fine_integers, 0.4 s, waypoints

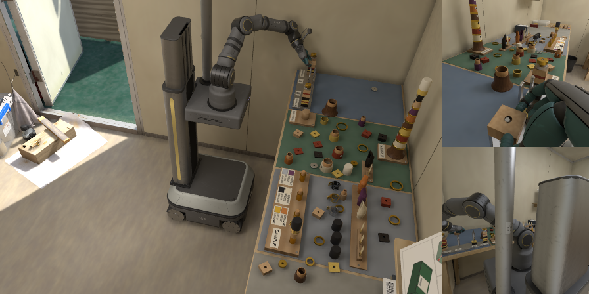R 459 324 129, 65 7 -76, 6 -100 -4, 20, tips 13 16 91, 15 60 92, 5 38 52. Base. Camera 447 -1571 1318, -17 69 -70, 97 25 1
45884,32399,12936,-28940,-653,-10724,1992,1283,1634,9094,1455,6001,9161,539,3771,5245,0,0,0

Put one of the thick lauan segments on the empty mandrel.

45928,32524,7635,-29152,-152,-10806,489,1277,2326,8891,1533,5101,8816,539,3773,5236,1,5,0
